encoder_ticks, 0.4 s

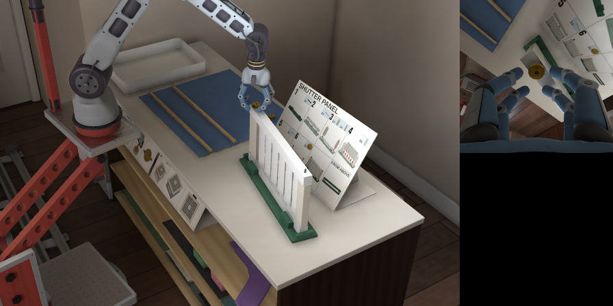R joints 42 29 100 0 52 11, 648 -374 271, -1 0 -100, 60 -80 -1, 42, tips 18 -29 146, 18 29 146, -18 18 146, -18 -20 146. Torso joints 494. Base. Camera -585 -1760 1404, 51 63 -58, 78 -63 0
2529,2374,3187,2047,2635,2170,42,18,-29,146,18,29,146,-18,18,146,-18,-20,146,494,0,0,2048

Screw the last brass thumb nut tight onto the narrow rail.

2541,2309,3204,2047,2683,2158,36,18,-25,147,18,27,146,-18,25,147,-18,-24,147,494,0,0,2048
